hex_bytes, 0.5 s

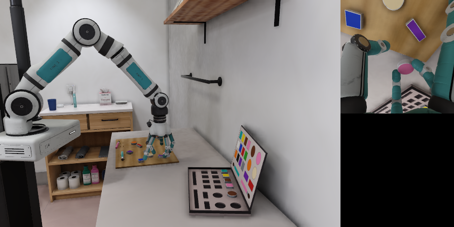R -52 416 1122, 0 100 0, 95 0 -32, 54, tips 0 -33 146, 104 -34 137, 23 28 146, -22 28 146, -103 -34 137. Base. Camera 474, 0 20 98, 100 2 0

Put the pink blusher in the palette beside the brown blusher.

401CC88028097FB725ACE800800800800800800800800800800800800800800800800800800
